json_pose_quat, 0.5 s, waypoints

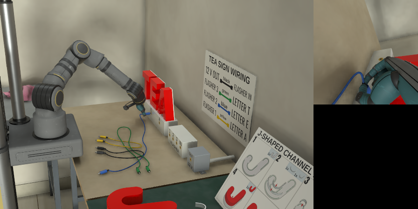R 539 236 35, 42 -5 -91, 12 99 0, 0, tips 15 30 90, 16 45 92, 5 37 56. Base. Camera -18 -1535 839, 31 88 -37, 95 -32 2
{"arm": {"position": [0.539, 0.236, 0.035], "rotation": [0.214, 0.057, 0.975, -0.015], "gripper": 0.000, "thumb": [0.015, 0.030, 0.090], "index": [0.016, 0.045, 0.092], "middle": [0.005, 0.037, 0.056]}, "base": [0.000, 0.000, 0.000]}

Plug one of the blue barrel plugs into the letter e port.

{"arm": {"position": [0.547, 0.236, 0.035], "rotation": [0.215, 0.039, 0.976, -0.012], "thumb": [0.015, 0.035, 0.088], "index": [0.017, 0.040, 0.090], "middle": [0.005, 0.038, 0.053]}}
